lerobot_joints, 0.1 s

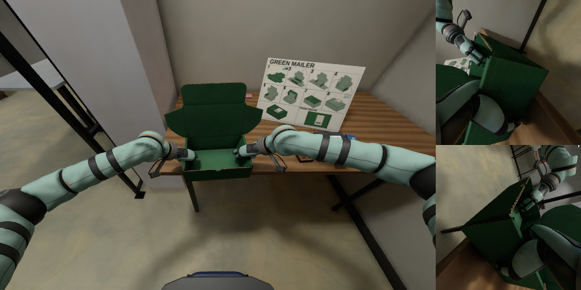R joints 76 60 -72 103 87 -41 -22, 563 -106 813, 42 -2 -91, 8 100 1, 20, tips 14 25 103, 19 56 105, 3 58 103. L joints 59 53 -50 105 80 -60 -17, 556 117 797, 42 8 -90, -13 99 3, 6, tips 11 -25 103, 17 -42 105, 3 -45 104. Torso joints 165. Base. Head 0 34. Camera 195 0 1279, 68 0 -73, 0 -100 0
{"right_j1.pos": 76.0, "right_j2.pos": 60.3, "right_j3.pos": -71.6, "right_j4.pos": 103.3, "right_j5.pos": 87.1, "right_j6.pos": -41.3, "right_j7.pos": -21.6, "right_grip.pos": 24, "right_thumb_x.pos": 13.7, "right_thumb_y.pos": 25.0, "right_thumb_z.pos": 103.2, "right_index_x.pos": 18.7, "right_index_y.pos": 56.4, "right_index_z.pos": 105.3, "right_middle_x.pos": 3.3, "right_middle_y.pos": 57.9, "right_middle_z.pos": 103.4, "left_j1.pos": 58.7, "left_j2.pos": 53.5, "left_j3.pos": -50.0, "left_j4.pos": 105.1, "left_j5.pos": 79.7, "left_j6.pos": -59.6, "left_j7.pos": -17.0, "left_grip.pos": 7, "left_thumb_x.pos": 11.1, "left_thumb_y.pos": -25.1, "left_thumb_z.pos": 103.2, "left_index_x.pos": 17.0, "left_index_y.pos": -42.4, "left_index_z.pos": 105.4, "left_middle_x.pos": 3.3, "left_middle_y.pos": -44.6, "left_middle_z.pos": 103.9, "t1.pos": 165.5, "forward.pos": 0.0, "left.pos": 0.0, "turn_left.pos": 0.0, "pan.pos": -0.1, "tilt.pos": 34.1}

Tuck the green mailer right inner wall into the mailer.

{"right_j1.pos": 75.9, "right_j2.pos": 60.1, "right_j3.pos": -71.9, "right_j4.pos": 102.6, "right_j5.pos": 86.5, "right_j6.pos": -41.7, "right_j7.pos": -21.6, "right_grip.pos": 5, "right_thumb_x.pos": 15.5, "right_thumb_y.pos": 51.6, "right_thumb_z.pos": 90.8, "right_index_x.pos": 16.5, "right_index_y.pos": 27.7, "right_index_z.pos": 92.9, "right_middle_x.pos": 3.9, "right_middle_y.pos": 53.5, "right_middle_z.pos": 101.9, "left_j1.pos": 58.0, "left_j2.pos": 53.1, "left_j3.pos": -50.1, "left_j4.pos": 104.4, "left_j5.pos": 78.7, "left_j6.pos": -58.7, "left_j7.pos": -18.0, "left_grip.pos": 0, "left_thumb_x.pos": 13.4, "left_thumb_y.pos": -32.8, "left_thumb_z.pos": 101.3, "left_index_x.pos": 16.6, "left_index_y.pos": -35.0, "left_index_z.pos": 102.4, "left_middle_x.pos": 3.4, "left_middle_y.pos": -44.0, "left_middle_z.pos": 102.9, "t1.pos": 164.6, "forward.pos": 0.0, "left.pos": -0.1, "turn_left.pos": 0.0, "pan.pos": -0.1, "tilt.pos": 34.1}
